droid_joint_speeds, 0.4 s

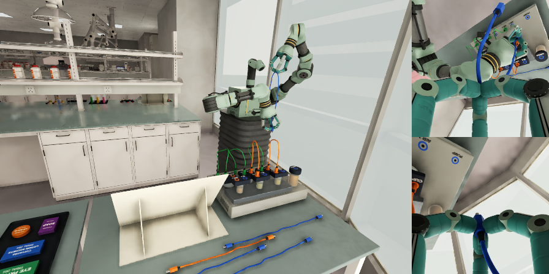R joints 94 49 -75 119 -106 96 139, 440 -132 327, 10 41 -91, 9 91 42, 8, tips 0 -13 131, 10 6 132, -9 5 132. L joints 125 -2 -54 60 -116 139 115, 379 -114 645, -5 -42 -90, 12 90 -43, 0, tips 0 8 133, 6 -4 133, -6 -5 133. Torso joints 417. Base. Camera 1281 -994 658, -84 42 -33, 44 90 4

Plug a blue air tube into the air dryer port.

[-0.01, -0.01, -0.01, -0.04, 0.00, 0.00, -0.03, 1.00, 0.000, 0.000, 0.000, 0.000, 0.000, 0.000, 0.000, 0.000, 0.000, -0.01, 0.00, -0.02, -0.03, 0.00, 0.00, -0.04, 0.90, 0.000, 0.000, 0.000, 0.000, 0.000, 0.000, 0.000, 0.000, 0.000, 0.000, 0.102, -0.061, 0.277]
